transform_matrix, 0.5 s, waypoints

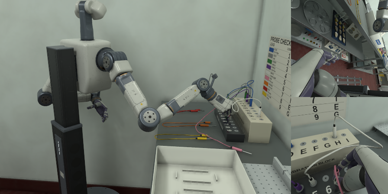R 489 -639 106, 57 2 -82, 4 -100 0, 1, tips 15 36 124, 16 60 125, 6 45 63, -10 43 56, -22 42 51. L 99 27 15, -83 -56 -3, -51 73 46, 96, tips 15 12 123, 21 -106 124, 4 -106 125, -13 -107 122, -28 -104 102. Base. Camera -656 -1246 591, 64 70 -31, 74 -67 1
right matrix: 0.821 0.037 0.570 0.489 0.032 -0.999 0.019 -0.639 0.570 0.003 -0.822 0.106; gripper: 0.001; thumb: 0.015 0.036 0.124; index: 0.016 0.060 0.125; middle: 0.006 0.045 0.063; ring: -0.010 0.043 0.056; little: -0.022 0.042 0.051
left matrix: 0.228 -0.508 -0.831 0.099 -0.397 0.731 -0.555 0.027 0.889 0.456 -0.035 0.015; gripper: 0.096; thumb: 0.015 0.012 0.123; index: 0.021 -0.106 0.124; middle: 0.004 -0.106 0.125; ring: -0.013 -0.107 0.122; little: -0.028 -0.104 0.102
base: 0.000 0.000 0.000

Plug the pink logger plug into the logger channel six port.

right matrix: 0.821 0.037 0.570 0.489 0.033 -0.999 0.017 -0.639 0.571 0.005 -0.821 0.101; gripper: 0.000; thumb: 0.016 0.041 0.122; index: 0.017 0.055 0.124; middle: 0.006 0.045 0.064; ring: -0.010 0.042 0.057; little: -0.021 0.041 0.052
left matrix: 0.228 -0.508 -0.831 0.098 -0.397 0.731 -0.555 0.027 0.889 0.456 -0.035 0.015
